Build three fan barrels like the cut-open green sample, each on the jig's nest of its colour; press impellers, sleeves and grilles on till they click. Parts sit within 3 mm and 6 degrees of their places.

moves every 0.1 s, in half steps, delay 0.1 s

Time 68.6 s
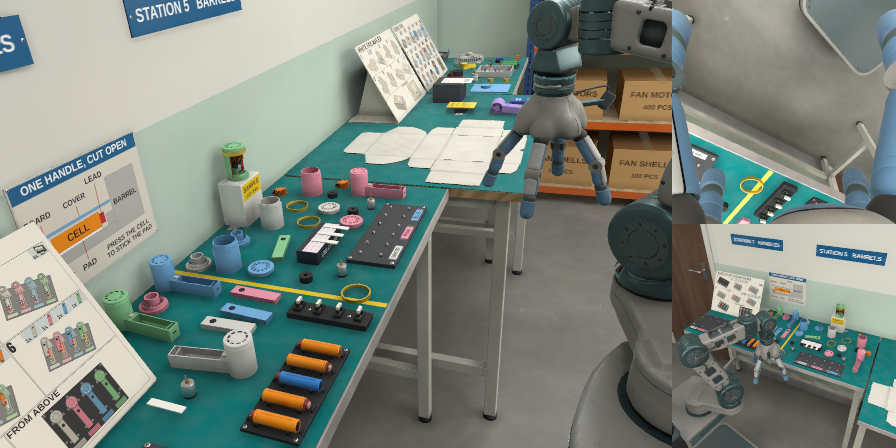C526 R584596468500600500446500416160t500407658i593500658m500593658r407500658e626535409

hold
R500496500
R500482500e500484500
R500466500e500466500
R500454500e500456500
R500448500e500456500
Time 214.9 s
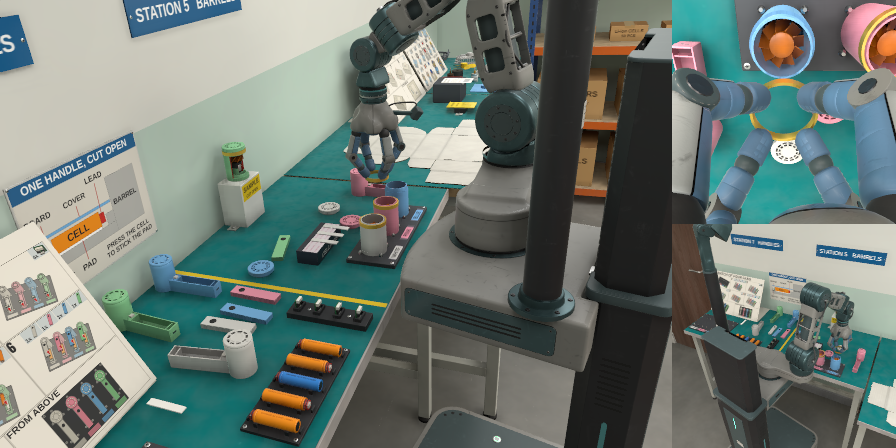C526 R519616552499600501409500459035t500473656i527500657m500527657r473500656e565512516

R547512484i474500486m500474486r526500486
R523508493t500518491i473500485m500473485r527500485
hold
R500500500
hold
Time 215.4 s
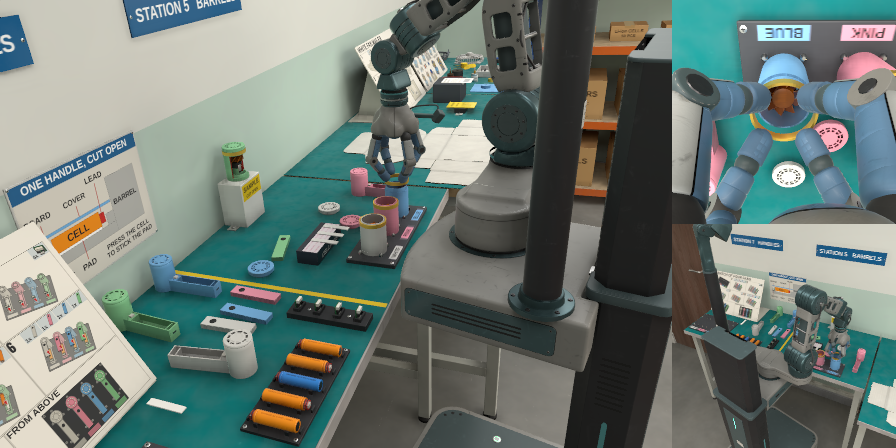C526 R528618549500600500409500459035t500473656i527500657m500527657r473500656e573511511

R500502500
R499508501
R499514501
R500516500
R500514500
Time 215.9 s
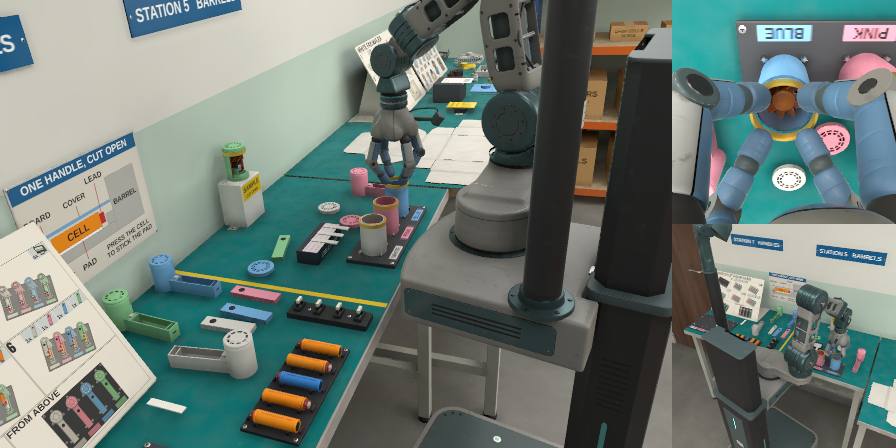C526 R528620550500600500409500459035t500473656i527500657m500527657r473500656e572511512

R500512500
R500510500
R500506500
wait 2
R500500500t500516492i475500487m500475487r524500487
Rt500506497i488500494m500488494r511500494
Rt500495501i504500500m500504500r496500500
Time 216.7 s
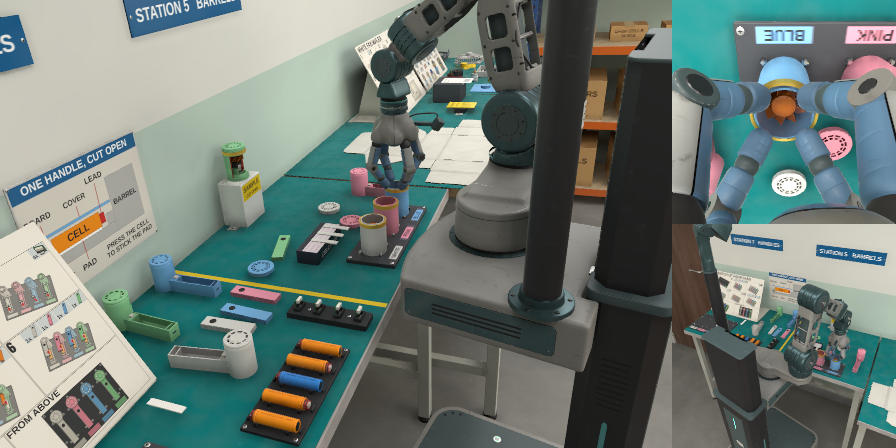C526 R527622550500600500409500459035t500473656i527500657m500527657r473500656e570511514

Rt500490501i510500501m500510501r490500501
Rt500489502i511500501m500511501r489500502
R499496499t500491501i510500501m500510501
R494484500t500498500i504500500m500504500r497500500
R484474504t500495500i506500500m500506500r494500500
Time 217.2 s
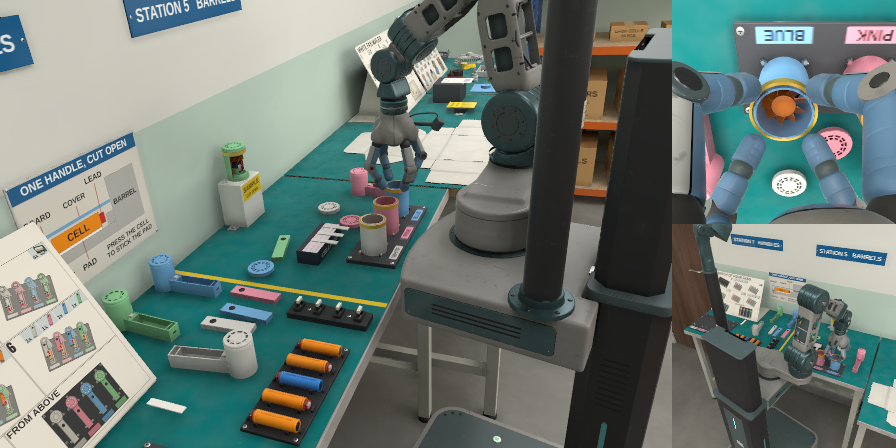C526 R527622549500600500409500459055t500463658i537500657m500536657r464500657e570511513

R460476512
R432486521e461514525
R412502526e439520537
R407516528
R404528531
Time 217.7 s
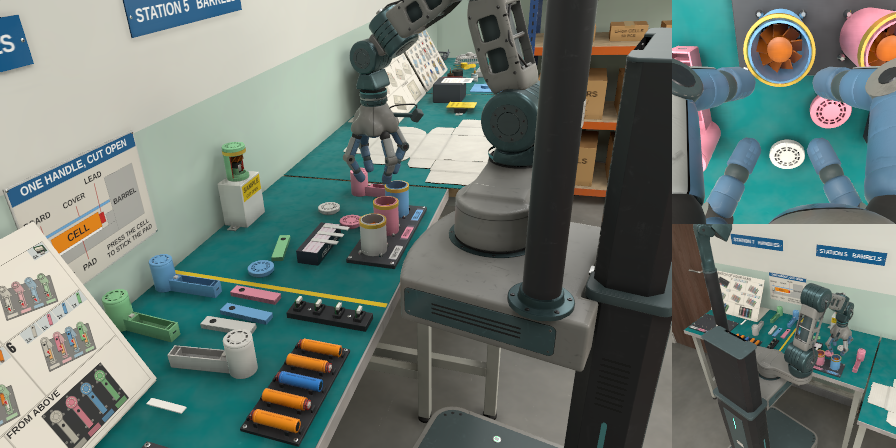C526 R517618553500600500409500459065t500458658i542500657m500542657r458500657e563513517

R408536530
R417540527
R425542525
R442538520
R461528514
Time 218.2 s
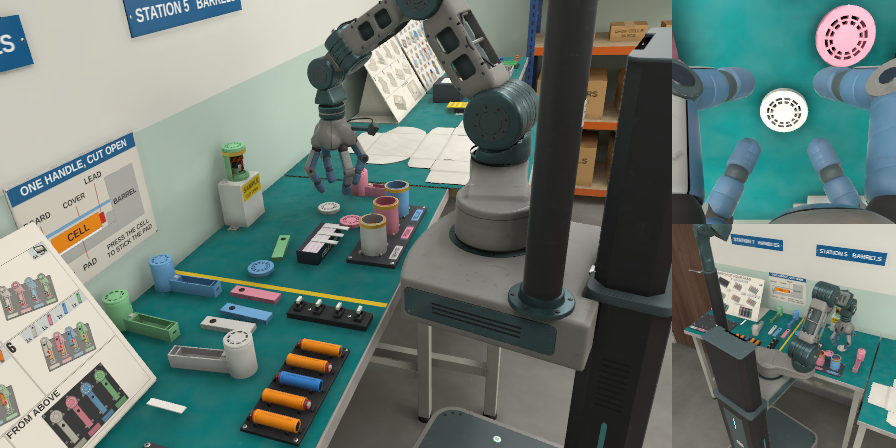C526 R492627561501600499409500459065t500458658i542500657m500542657r458500657e541522528

R481514506
hold
hold
hold
R500518500
